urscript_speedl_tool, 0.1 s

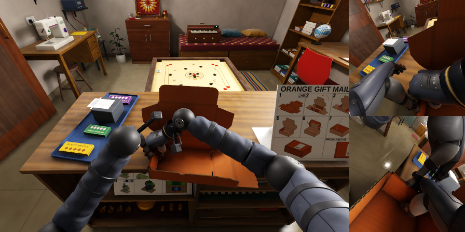R -75 536 382, 0 100 0, -100 0 6, 11, tips 16 33 124, 20 59 124, 3 59 124, -13 59 120, -27 62 109. L -121 465 392, 26 94 24, 62 3 -79, 96, tips 16 13 123, 21 -106 124, 4 -106 125, -13 -106 122, -28 -103 103. Base. Head 0 40. Camera 555, 0 64 77, 100 0 0

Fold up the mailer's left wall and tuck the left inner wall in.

speedl(in_tool([0.000, 0.000, 0.000, 0.00, 0.00, 0.00]), a=5) # right
rq_move(254) # right
set_thumb([0.000, 0.000, 0.000]) # right
set_index([0.000, 0.000, 0.000]) # right
set_middle([0.000, 0.000, 0.000]) # right
set_ring([0.000, 0.000, 0.000]) # right
set_little([0.000, 0.000, 0.000]) # right
speedl(in_tool([-0.013, 0.001, 0.038, 0.00, 0.00, 0.00]), a=5) # left
rq_move(0) # left
set_thumb([0.000, 0.000, 0.000]) # left
set_index([0.000, 0.000, 0.000]) # left
set_middle([0.000, 0.000, 0.000]) # left
set_ring([0.000, 0.000, 0.000]) # left
set_little([0.000, 0.000, 0.000]) # left
set_base([0.000, 0.000, 0.00])
set_head([0.00, 0.00])
